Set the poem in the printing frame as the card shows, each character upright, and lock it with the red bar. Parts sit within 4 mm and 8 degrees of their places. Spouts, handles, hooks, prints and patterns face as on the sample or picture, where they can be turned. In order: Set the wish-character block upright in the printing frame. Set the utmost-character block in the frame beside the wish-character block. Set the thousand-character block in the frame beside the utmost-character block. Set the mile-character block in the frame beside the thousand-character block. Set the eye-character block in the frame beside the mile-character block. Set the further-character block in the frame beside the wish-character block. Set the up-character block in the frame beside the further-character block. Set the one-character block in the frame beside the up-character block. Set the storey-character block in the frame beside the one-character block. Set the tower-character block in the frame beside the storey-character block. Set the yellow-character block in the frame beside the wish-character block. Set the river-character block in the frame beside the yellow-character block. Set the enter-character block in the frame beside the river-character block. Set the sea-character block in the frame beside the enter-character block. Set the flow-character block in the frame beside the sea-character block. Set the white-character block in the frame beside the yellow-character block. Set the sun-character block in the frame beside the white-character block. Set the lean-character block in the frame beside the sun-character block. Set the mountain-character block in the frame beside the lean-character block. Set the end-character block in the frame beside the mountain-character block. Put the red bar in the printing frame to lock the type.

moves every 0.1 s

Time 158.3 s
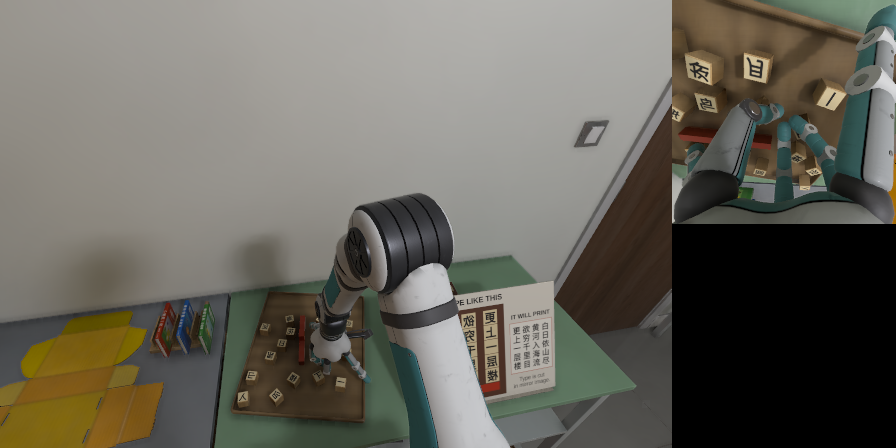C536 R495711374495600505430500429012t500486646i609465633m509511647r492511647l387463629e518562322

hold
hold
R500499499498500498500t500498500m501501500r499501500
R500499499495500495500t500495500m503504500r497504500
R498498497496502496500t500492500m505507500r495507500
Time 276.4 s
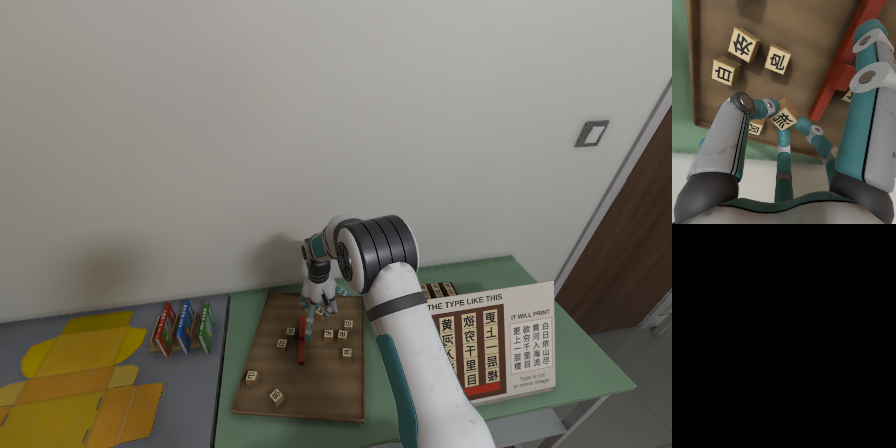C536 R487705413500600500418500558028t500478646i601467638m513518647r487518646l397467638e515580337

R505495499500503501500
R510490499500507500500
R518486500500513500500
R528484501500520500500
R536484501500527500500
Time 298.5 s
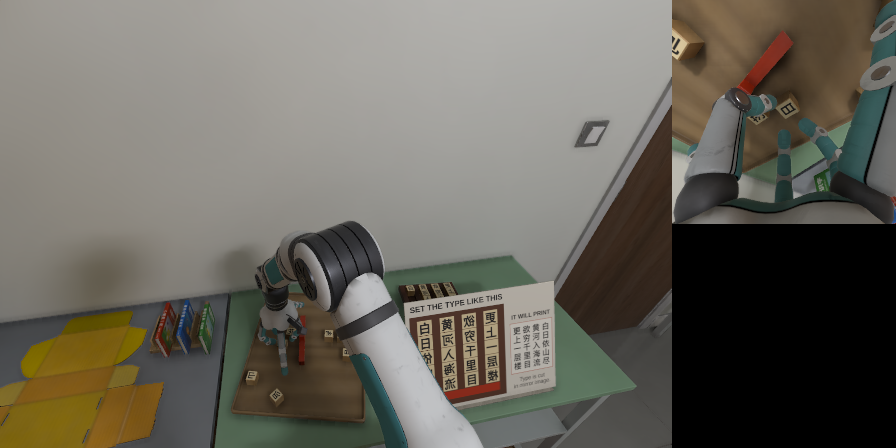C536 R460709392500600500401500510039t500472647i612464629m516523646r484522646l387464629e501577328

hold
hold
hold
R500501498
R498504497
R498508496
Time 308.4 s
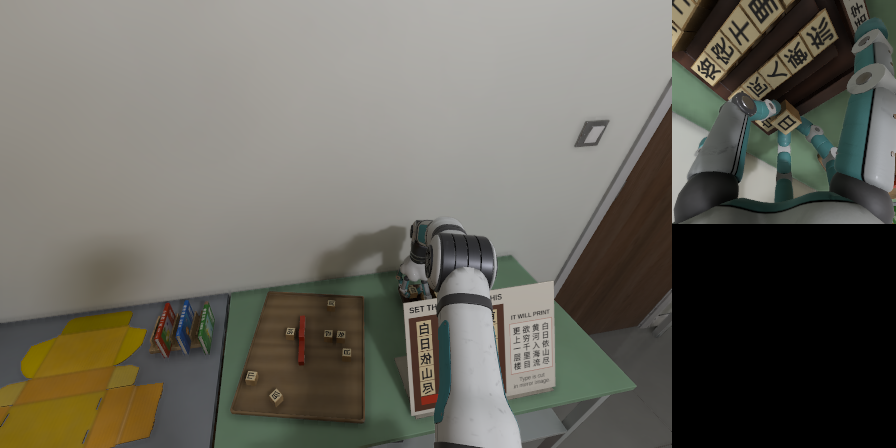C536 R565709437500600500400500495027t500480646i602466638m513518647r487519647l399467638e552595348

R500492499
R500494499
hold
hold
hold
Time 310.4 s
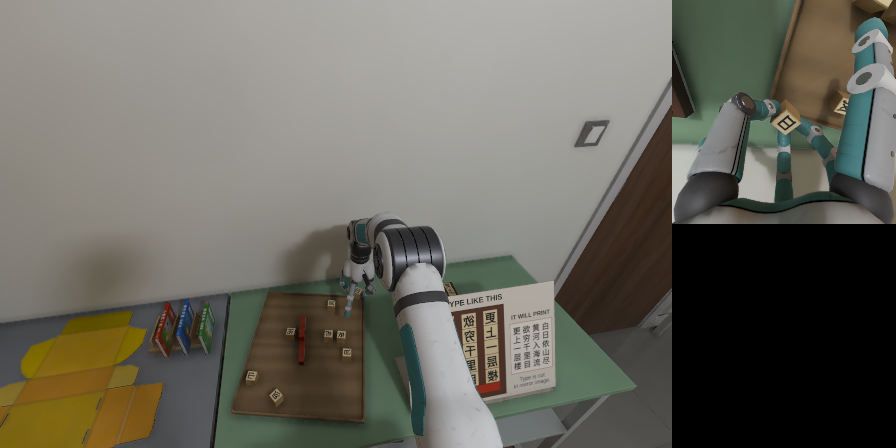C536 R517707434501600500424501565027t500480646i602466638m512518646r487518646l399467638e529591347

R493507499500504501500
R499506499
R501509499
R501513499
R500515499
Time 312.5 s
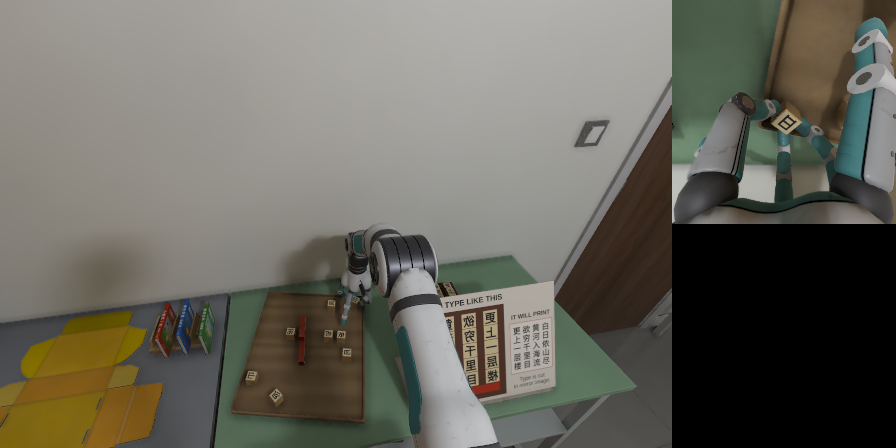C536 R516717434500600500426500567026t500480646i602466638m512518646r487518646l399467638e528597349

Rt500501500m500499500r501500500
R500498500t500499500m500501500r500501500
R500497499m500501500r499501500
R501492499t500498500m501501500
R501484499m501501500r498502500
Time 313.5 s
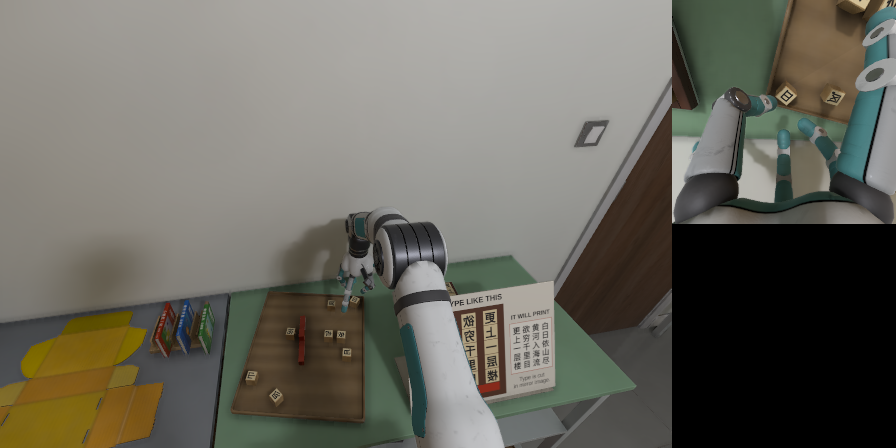C536 R516699434500600500423500563038t500473646i609464632m516522646r484522646l391465632e529587345

R503505500500492500500i503499498
R503517499500493500500i501500499l498500498
R502524499500496500500
R501521499l499500499
R501512500i502499498l498499498
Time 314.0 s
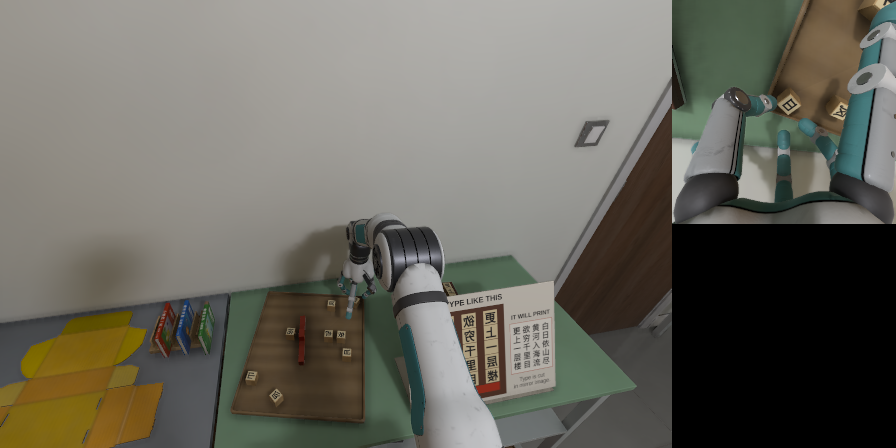C536 R517707434500600500417500556039t500473646i611464631m516522646r483523646l390465632e529592347

R501504499i503499497l498499498
Rl497499497
R500499499
hold
Rl497499497
hold
R500500499500499500500
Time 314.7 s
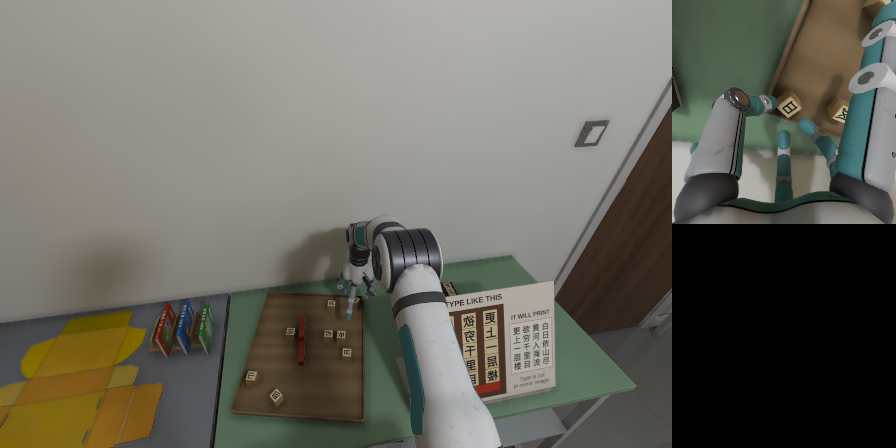C536 R517709434500600500417500556039t500473646i612464630m516522646r483523646l389464631e529593348

R499501498500497500500
R497502497500495500500
R496503497500494500500
R497504497500495500500
R498504498500497500500
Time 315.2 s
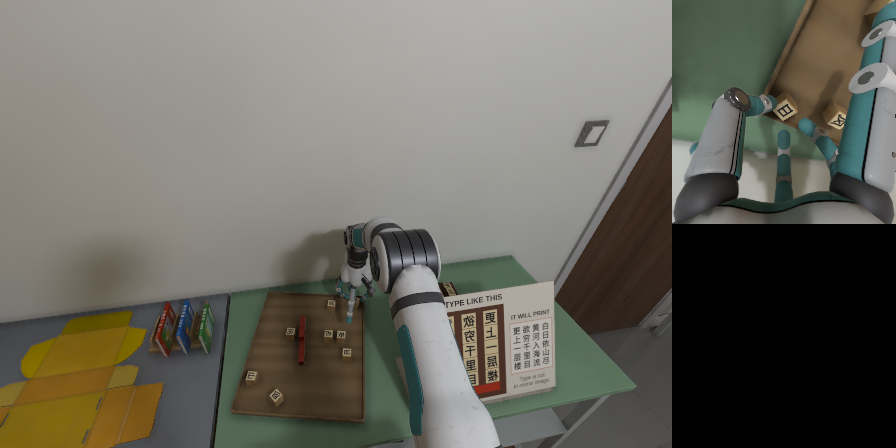C536 R516711433500600500413500549039t500473646i612464630m516522646r483523646l389464631e528593348

R500505499
R500506499
R501507499
R501506499
R501504499t500503500i501500499m499498500r501498500l498499498
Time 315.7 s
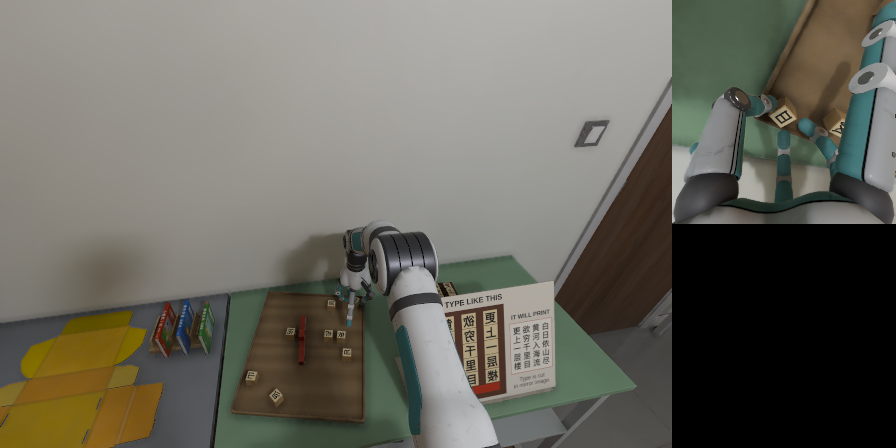C536 R515714433500600500412500548039t500473646i612464630m516522646r483523646l389464631e528595349

R501502499t500504500m498497500r502497500
R501501499t500504500m498497500
Rt500504500i502499498m497497500r502497500
Rt500503500m497496500r502497500
Rr502497500
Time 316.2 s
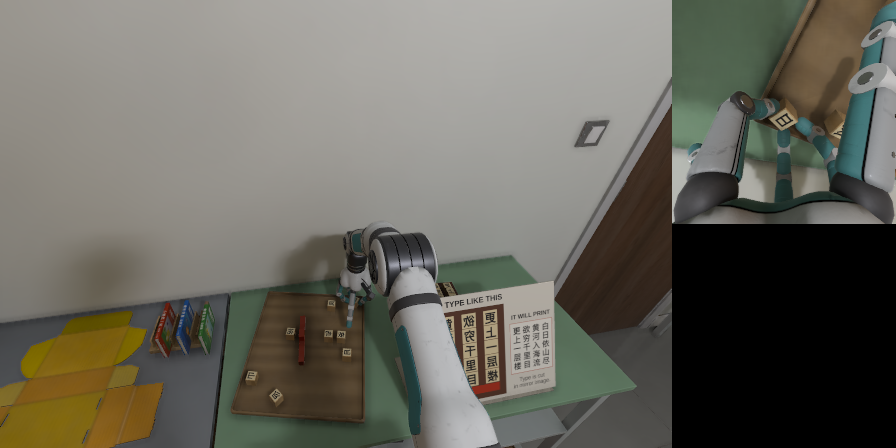C536 R515715433500600500412500548030t500478646i611464631m513519647r486519646l387463629e528596349

Ri501500499m500500499r500501500
Rm501501500l501500501
Ri499500501r499501500
Rm500499500r500499500
Rl501501501
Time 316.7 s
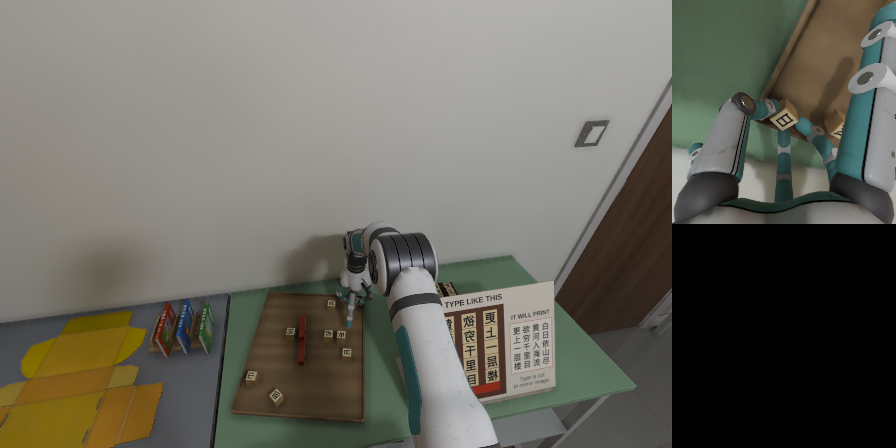C536 R515715433500600500412500548030t500479647i611464631m513519647r486520647l388463630e528596349

Rt500503499i499500500m499497499r502498499l502501502
Ri498501502m498498499r502498499l503501502
R500498499i498501502m498498499r502497499l503501503
R500495499i495502504r501497499l504501503
R501491499t500503499i497501502l505502504
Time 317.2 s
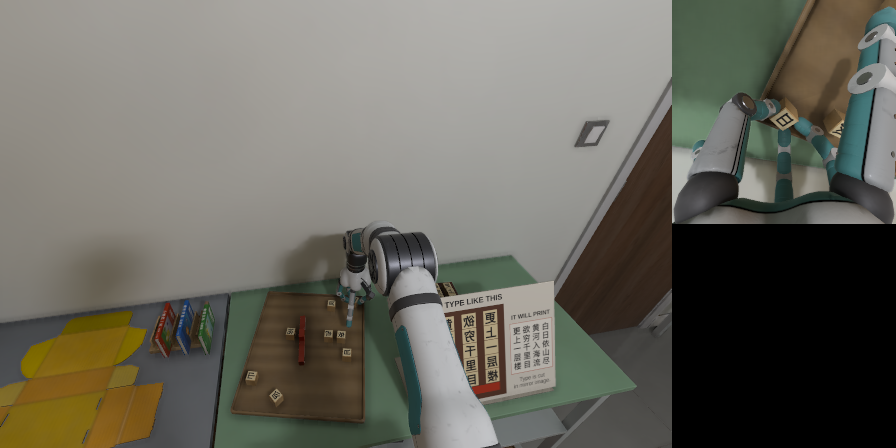C536 R515715433500600500412500548028t500479647i608465634m512518646r487519646l392465633e528595349

R501486500m499498499l503501502
R501482500i497501502l503501502
R501481499i496501503l503501502
R501484499
R500488500
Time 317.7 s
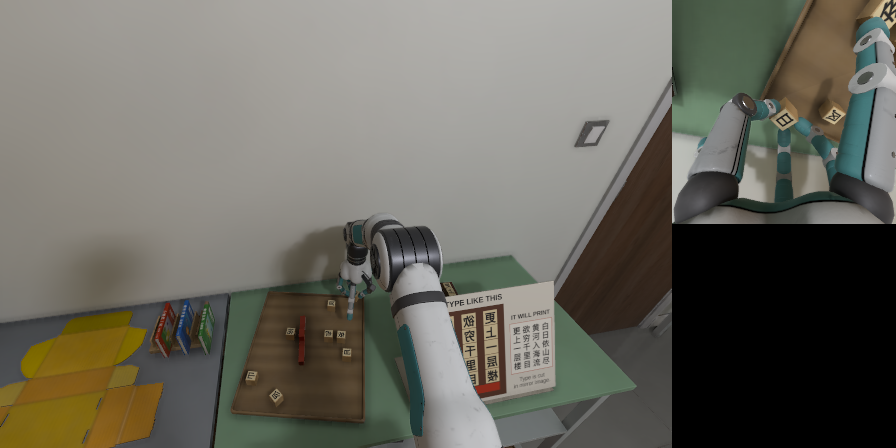C536 R515706433500600500412500548028t500479647i602467638m512518646r487519646l398467637e528591347

R500493499
R501497499
hold
hold
hold
R502498499500499500500t500503498m500497499
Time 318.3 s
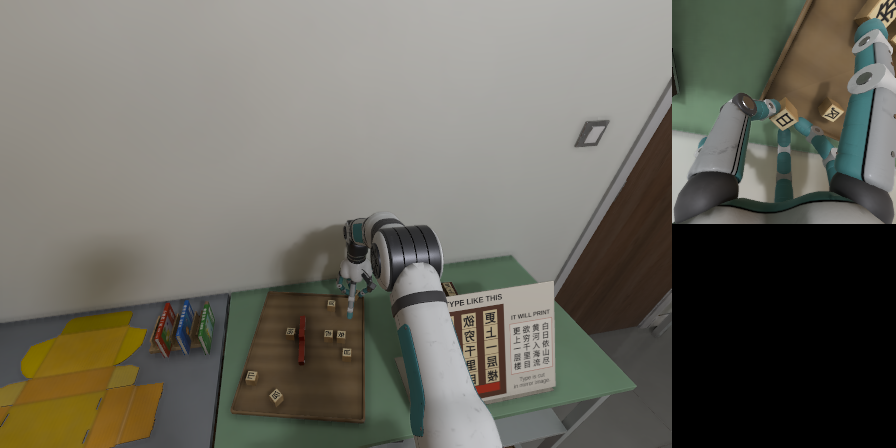C536 R515705433500600500412500548028t500479647i602467638m512518646r487519646l398467638e528590346

R505495499500498500500
R512490500500496500500
R521485500500494500500
R534483501500490500500
R544484502500487500500
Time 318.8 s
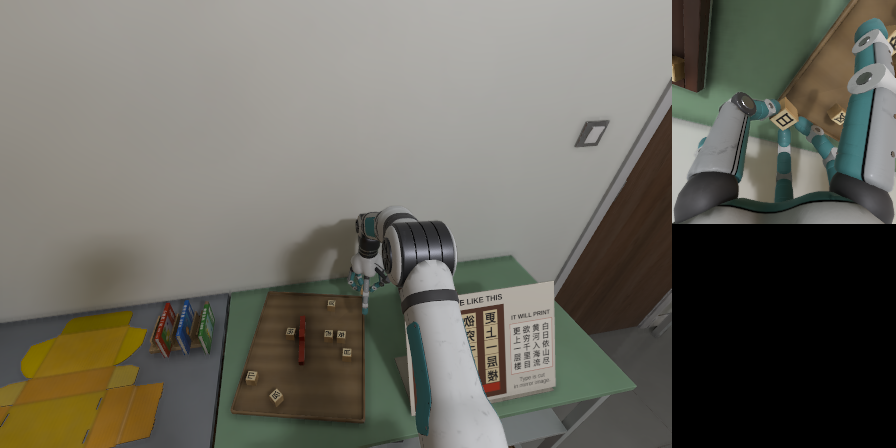C536 R526699434500600500407500537028t500479646i602467638m513518646r487519646l398467638e532587345

R552488503500484500500
R556493502500483500500
R557497502500482500500
R555499502500483500500
R548501502500485500500
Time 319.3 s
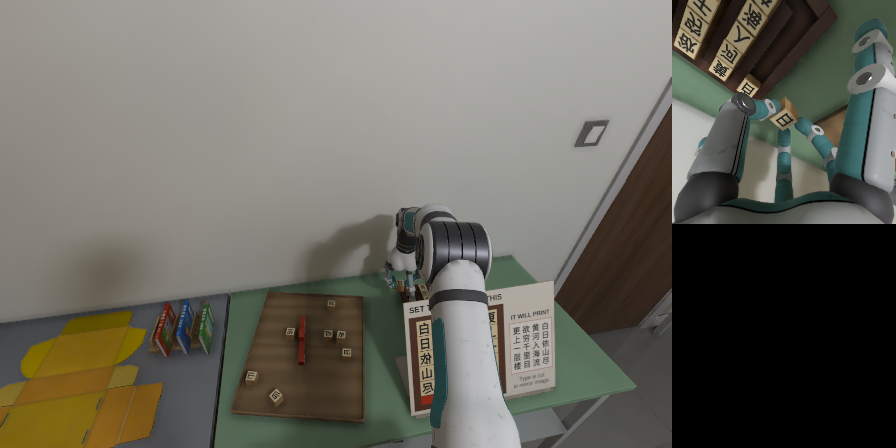C536 R555697436500600500400500507028t500479646i602467638m513518646r487519646l398467638e546587345

R538502501500488499500
R525507500500492499500
R515512500501495500500m499498500r500497499
R507516500
R503518499
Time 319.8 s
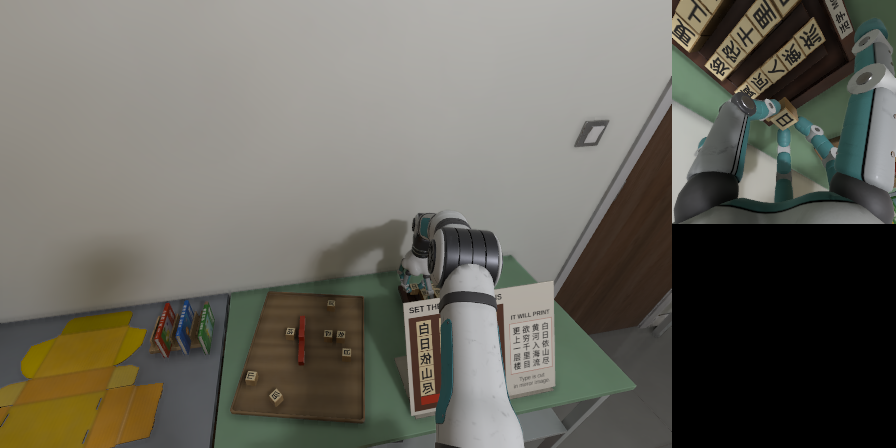C536 R565703436499600500400499495028t500479646i602467638m513518647r486519646l398467638e552591347

R500518499500500499500
R500514499
R499509499
R500504499
hold
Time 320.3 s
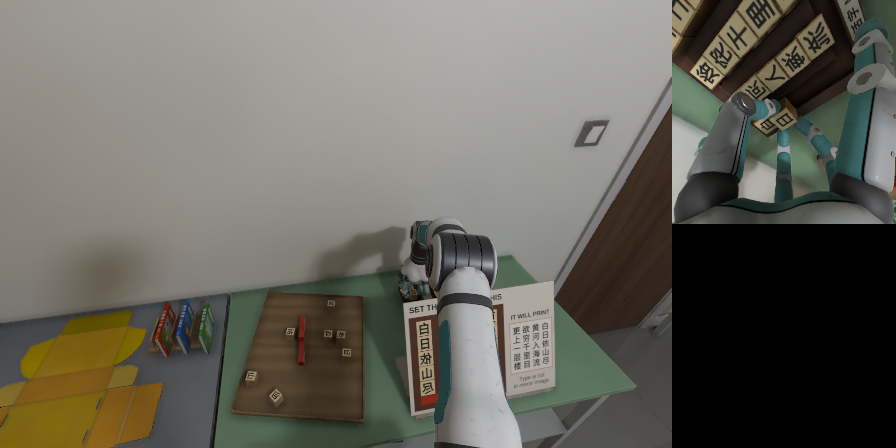C536 R565709436500600500400500495028t500479646i602467638m513518647r486519646l398467638e552595348

hold
hold
hold
hold
R499499499
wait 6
R500499499500501500500
R500500499500502500500
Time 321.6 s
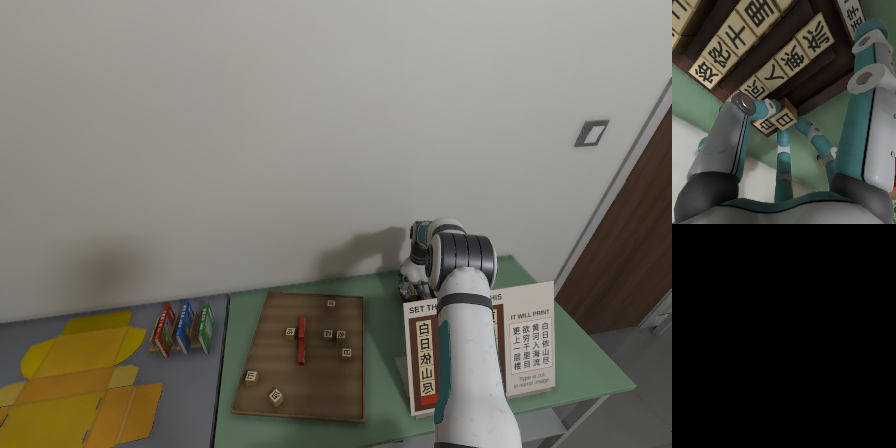C536 R565709436500600500400500496028t500479646i602467638m513518647r486519646l398467638e552595348

R500502499
R500504499
R500505499t500503499m500497498
R500505500
R500503501
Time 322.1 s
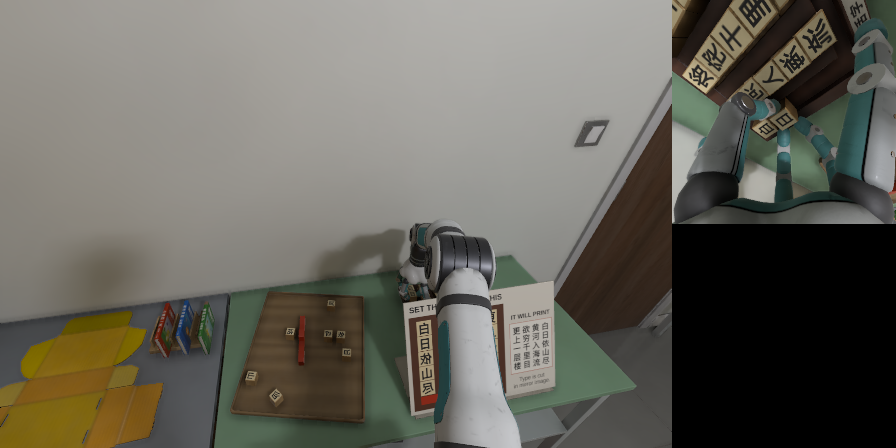C536 R565712436500600500400500497028t500479646i602467638m513517646r486518646l398467638e552597349

R500501501
R500499501
R500499501
hold
hold
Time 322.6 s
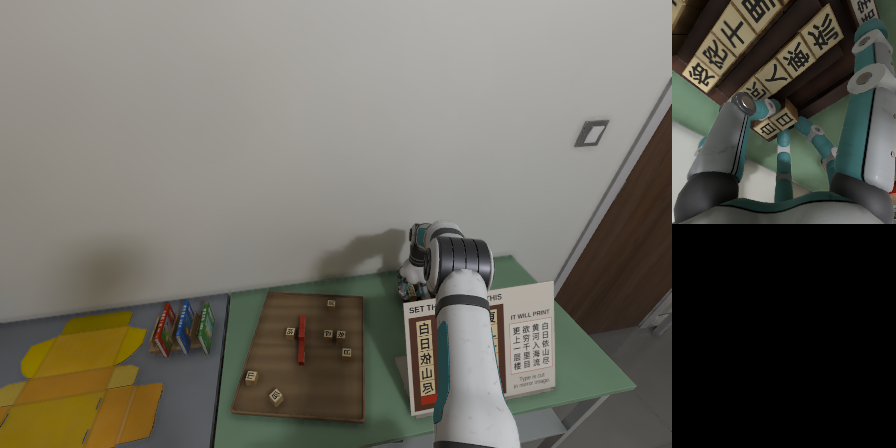C536 R565712437500600500400500497028t500479646i602467638m513517646r486518646l398467638e552598350

hold
Rt500502500m500499500r500499500
R500498499t500501500m500499500r501500500
Rt500499500m500501500r500501500
Rm501501500r499501500
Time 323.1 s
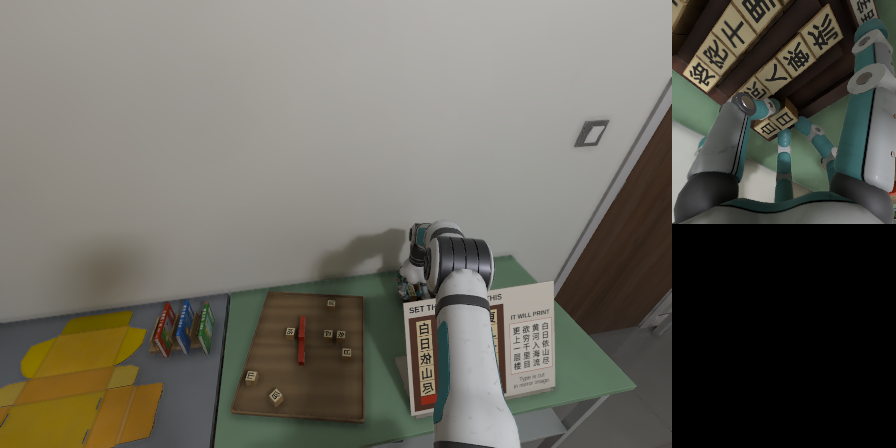C536 R565712437500600500400500497029t500478647i602467638m513518646r486519647l398467638e552598350

Rt500499500
R500497499t500499500m501501500r499501500
R500492499
R499487498t500498500i503499498r500500499l498499498
R495482496t500495500i507498495m502503500r498502500l494498495
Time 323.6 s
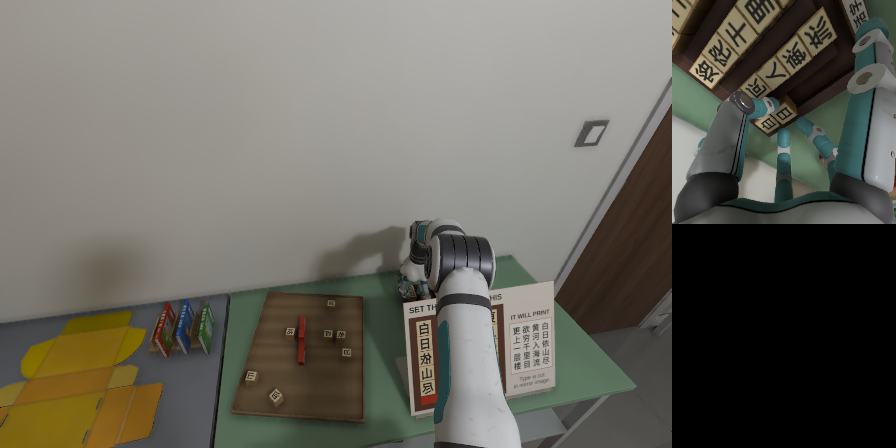C536 R564709437500600500400500497032t500476647i603466637m514519646r485520646l397467637e551596349

R489478493500501500500i508498494l492497494
R479477486500503500500i507498494m502503500
R469479480500503500500l495498496
R459484474500504500500r500501500
R451490469500505501500i503499497l498500498
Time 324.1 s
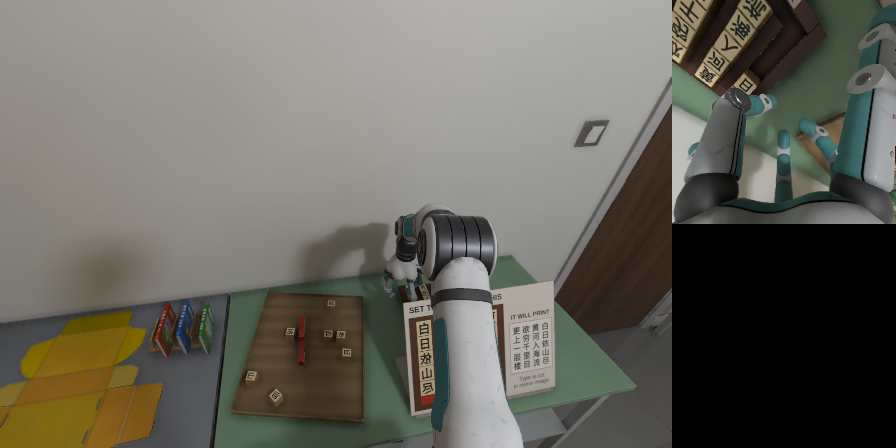C536 R549699428500600500400500503039t500472647i610464632m516522646r484522646l388463630e545582343

R446495465500505501500l499500499
R445498464499505500500
R445500464499506500500i503499497
R446502465500506501500
R450505468500505501500
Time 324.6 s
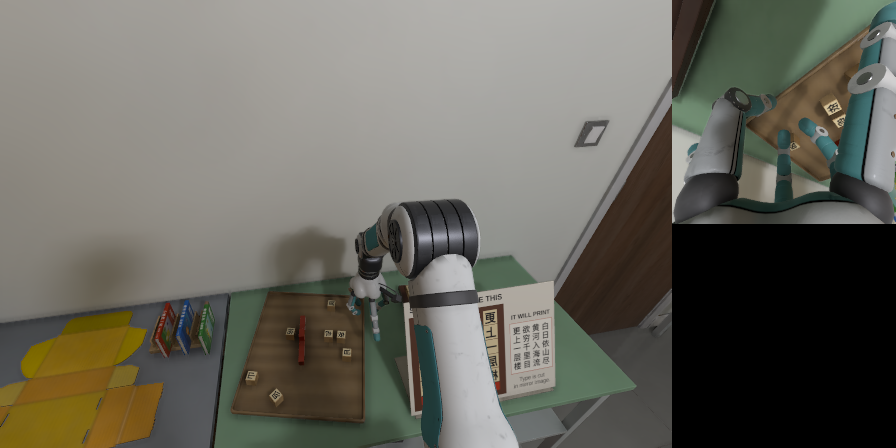C536 R520699409500600501401500513040t500472647i611464631m516522646r484522646l388463629e532570333

R455509471499504500500
R465514477499503500500
R476517484500502501500
R487516491500502501500
R495512495
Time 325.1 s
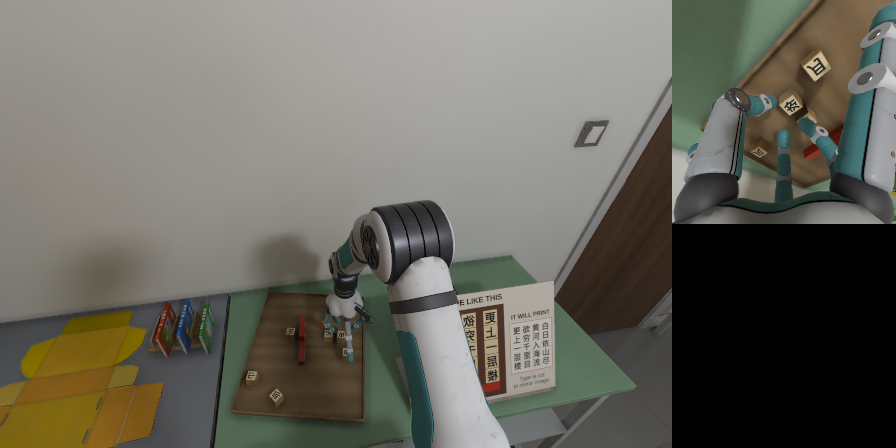C536 R505707400501600500402501518040t500472647i611464631m516522646r484522646l388463629e523570332

R499507498
R501503499
R501500499
hold
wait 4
R502499500
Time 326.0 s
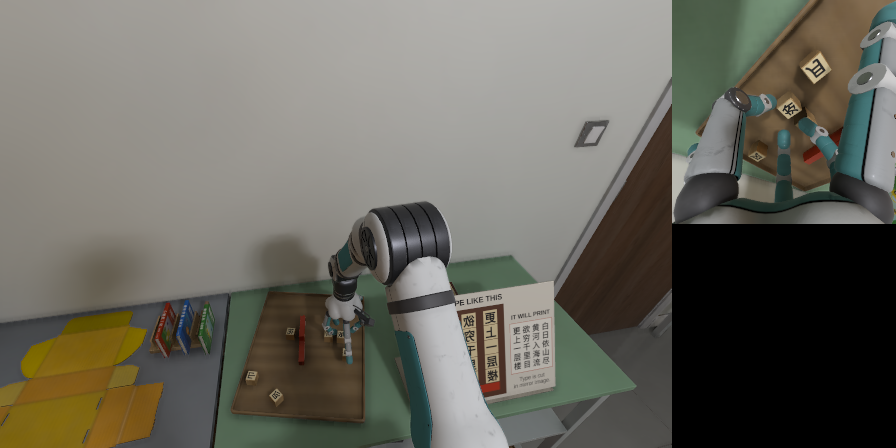C536 R505708400500600500402500518040t500472647i611464631m516522646r484522646l388463629e523571333

hold
hold
hold
R500501498500498500500
R500503496500497500500
R500504495500496500500
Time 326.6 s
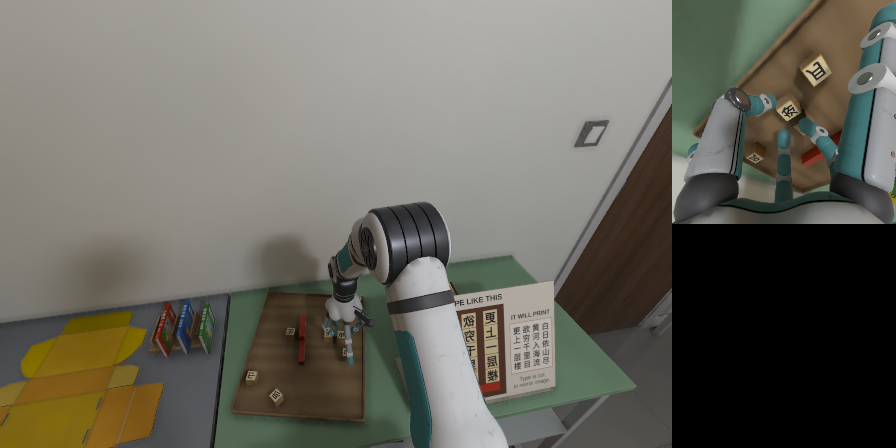C536 R505710399500600500401500515040t500472647i611464631m516522646r484522646l388463629e523571333

R499504495500496500500
R499504496501497500500
R500505497501498500500
R501506498
R501507499
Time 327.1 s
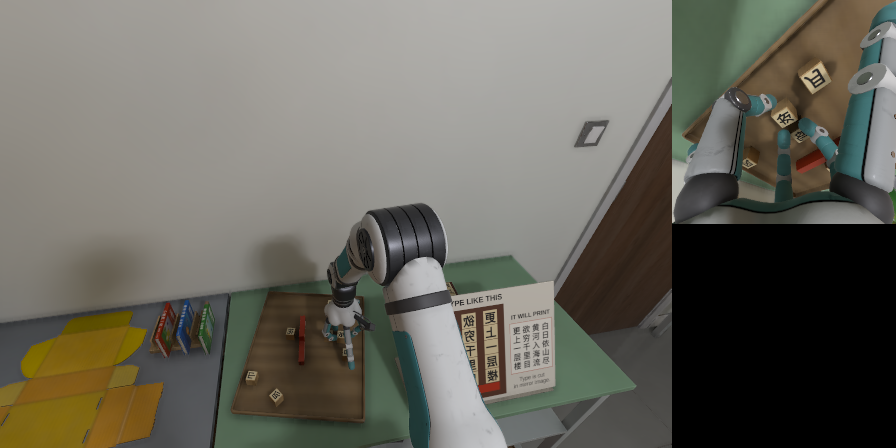C536 R505713398501600500401500511040t500472647i611464631m516522646r484522646l388463629e522572333

R501506500
R501505500
R500503500
R500501501t500503499i502499498m499499500r501499500
R499500501t500506499m497497500r503496500
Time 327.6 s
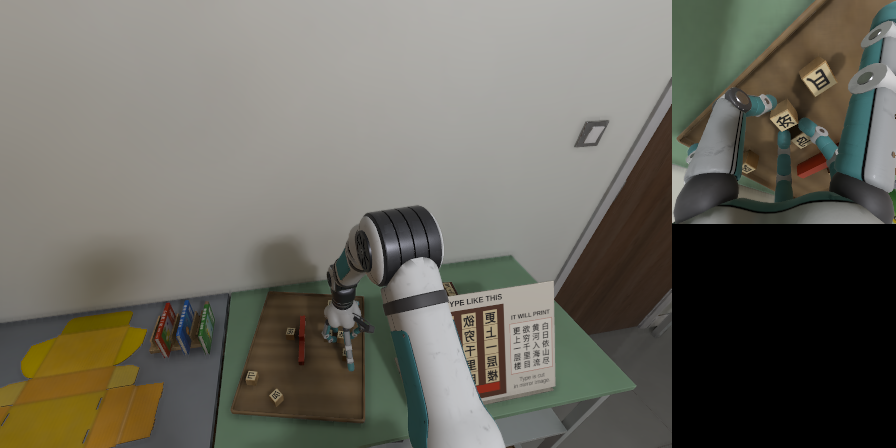C536 R504715398501600500401500511038t500473647i611464631m516522646r484522646l388463629e521574335

R499500501
Rt500504500m497497500r503496500
Rt500503500m497496500r502497500
Rt500501500i499500500m500499500r500499500l501500501
Rl502501502
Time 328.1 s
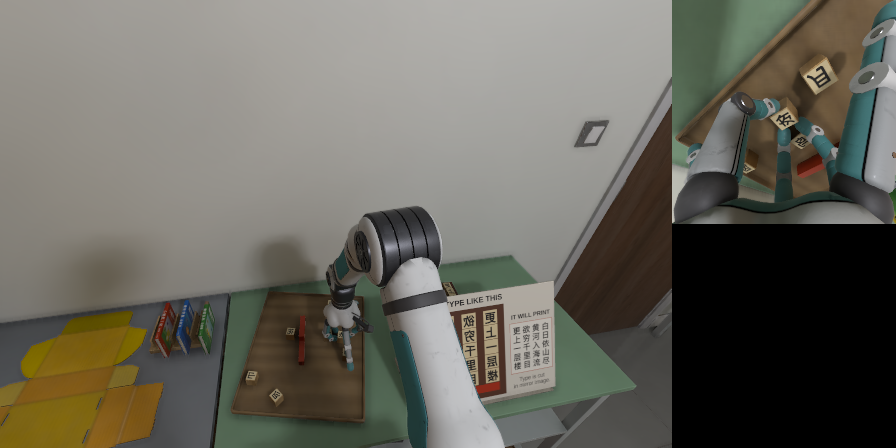C536 R504715399501600500401500511029t500478647i611464631m513519647r487518647l388463630e521574335

Ri499500501r500500499
hold
Rm499499500r501499500l502500501
hold
Rt500502499m499498499r501498499l501500501
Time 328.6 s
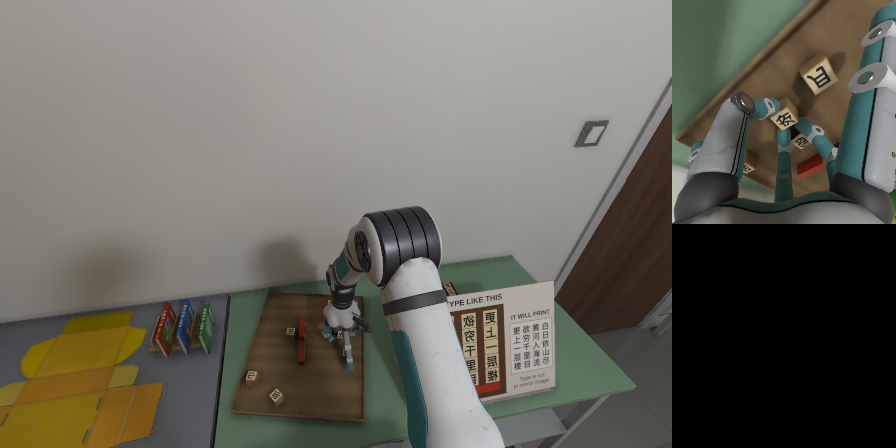C536 R504715399501600500401500511029t500478646i611464631m513519647r487518647l391464632e521574335

Rt500503499i499501501m499498499r502497499l502501502
R501498500i497501502l504502504
R501496500t500503499i497501503m499498499l505502504
R501494499i496501503
R501489499i495502504
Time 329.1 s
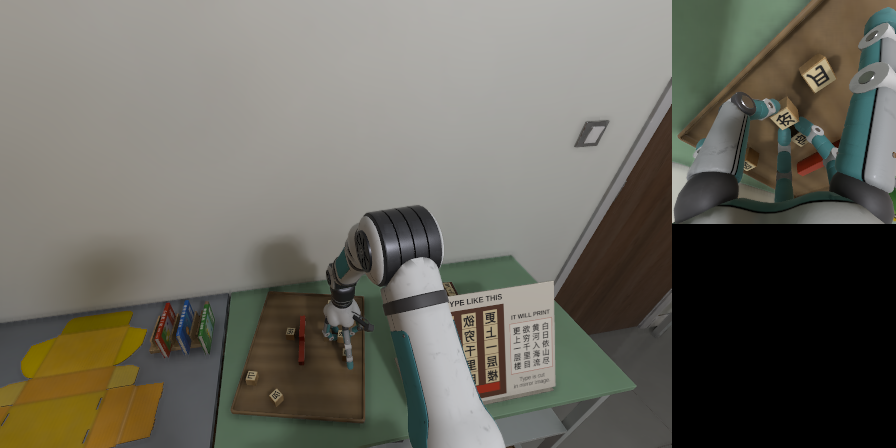C536 R504714399501600500401501511027t500479646i607465635m513518646r488518647l396466636e521574335

R501484499i497501503r501497499l503501502
R501481500i497501502
R501482499
R501486500
R501491500t500503499i499501501
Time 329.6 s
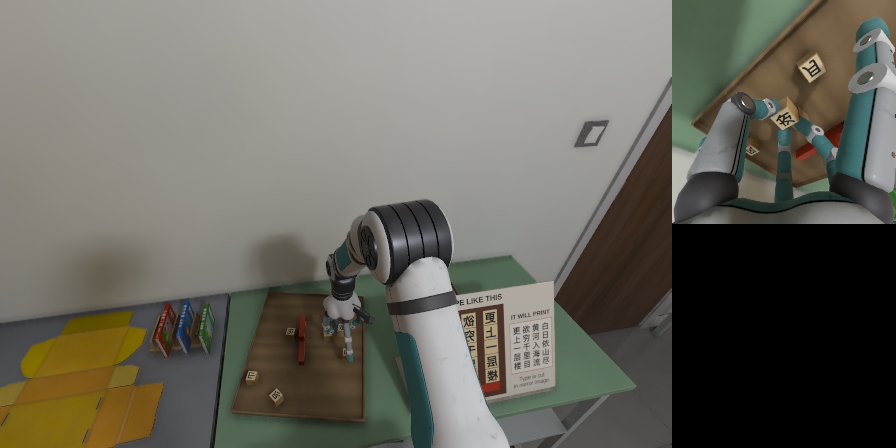C536 R504706399500600501401500511027t500479646i603467637m513518646r488518647l398467638e522569331

hold
R501498499
hold
hold
R503497500500499501500
R505495501
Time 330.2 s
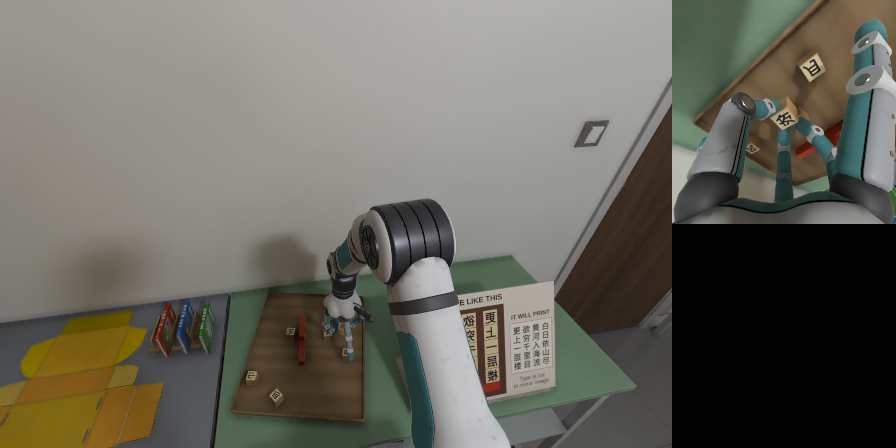C536 R505705399500600500401500510027t500479647i602467638m513518646r488518647l398467638e523568330

R513490505500499500500
R521486510500498500500
R534484516500497500500
R544484520500496500500
R552488525500496500500
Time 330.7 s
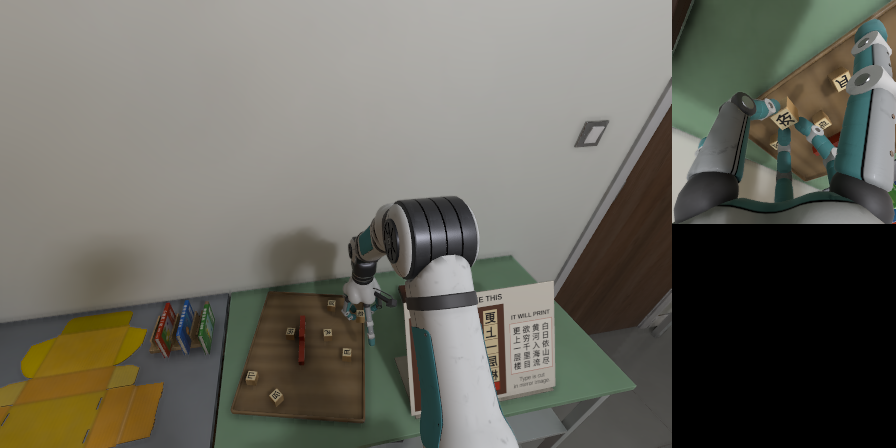C536 R518698406500600500400500506027t500479647i602467638m513518646r488518647l398467638e530567331

R556493527500495500500
R558498528500494500500t500504498m500498500r500497499
R558499528500494499500
R557500527500495499500
R554500526501495500500
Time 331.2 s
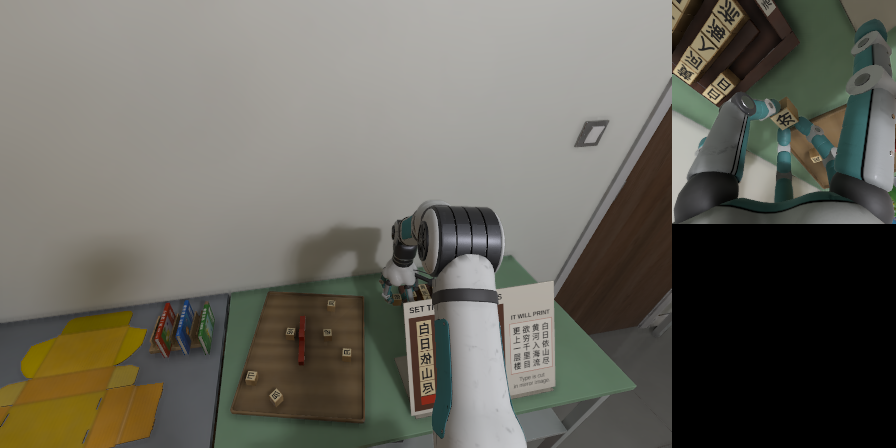C536 R547697421500600499400500496027t500479646i602467638m513518647r487518647l398467638e543575338

R547502522501496500500
R538504517500497499500
R525509512500498499500
R515514507
R507517503501499500500
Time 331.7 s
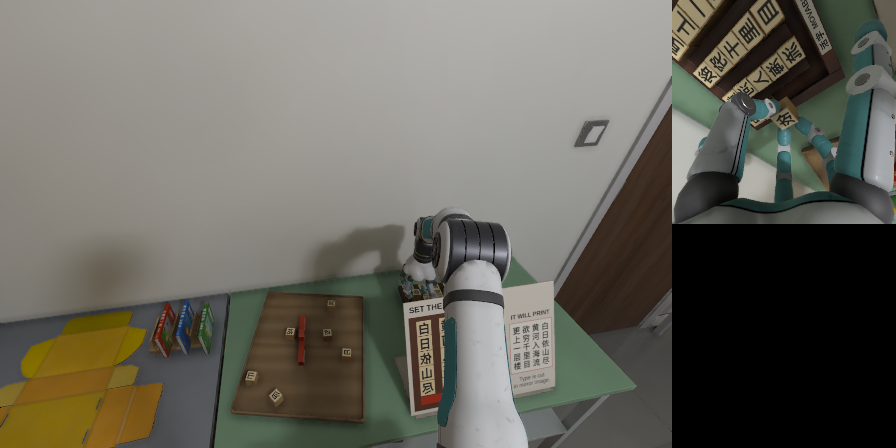C536 R565702430500600499400500491027t500479646i602467638m513518647r487518647l398467638e551585344

R503517500
R500515499
R499511499
R500507499
R500503499
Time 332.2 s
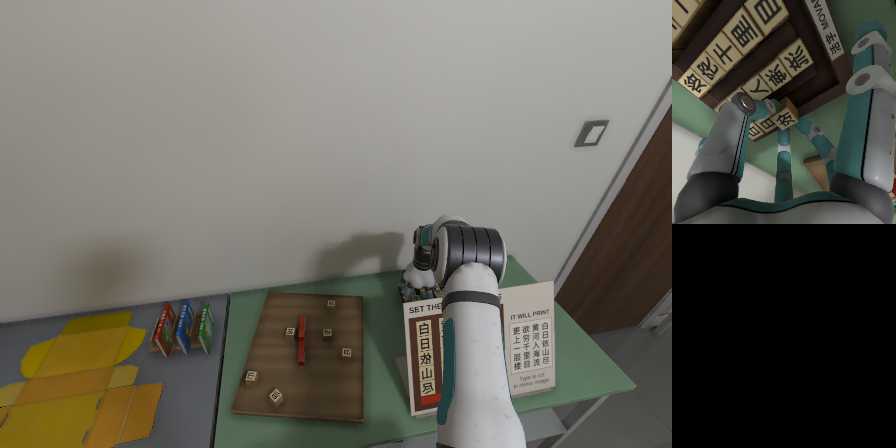C536 R566709430500600500401500490027t500479646i602467638m513518647r487518647l398467638e552589346

hold
hold
hold
hold
hold
R499499499
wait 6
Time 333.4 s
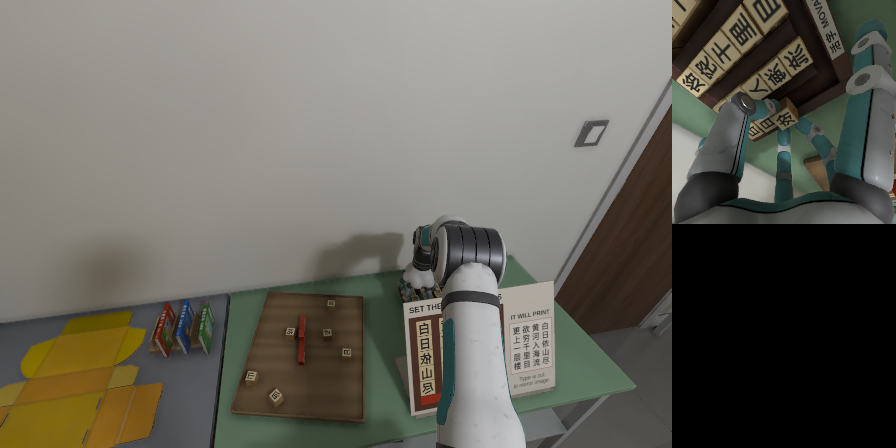C536 R565709430500600500400500490027t500479646i602467638m513518647r487518647l398467638e552589346

R501499498500501500500
R501499498500502500500
R501500498
R500501499
R500502499
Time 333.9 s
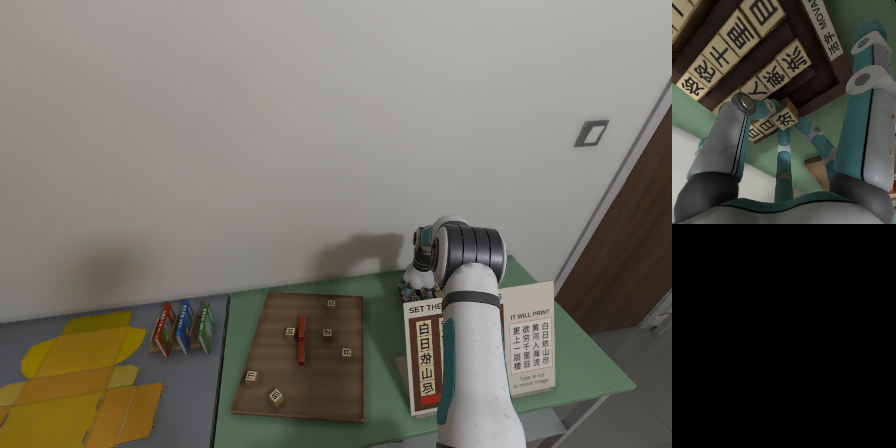C536 R566710430500600500400500492027t500479646i602467638m513518647r487518647l398467638e552589346

R500503499
R500504500
R500505500
R500504501
R500502501
